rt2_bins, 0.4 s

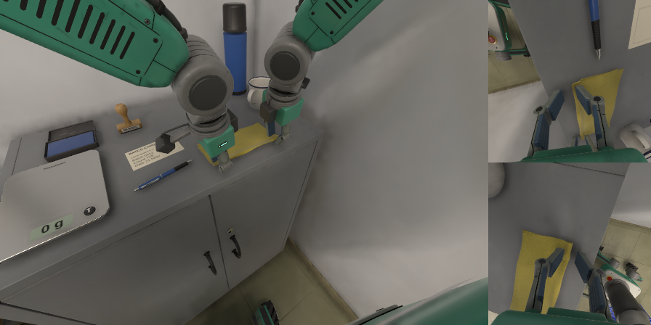R 481 -241 923, 25 -11 -96, -93 -29 -21, 22. L 434 -79 923, 25 -11 -96, 93 30 21, 22. Base. Camera 122 -29 1225, 67 -24 -70, -33 -94 0

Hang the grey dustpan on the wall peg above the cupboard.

0 111 124 160 128 128 128 207 113 127 163 129 130 128 206 128 128 128
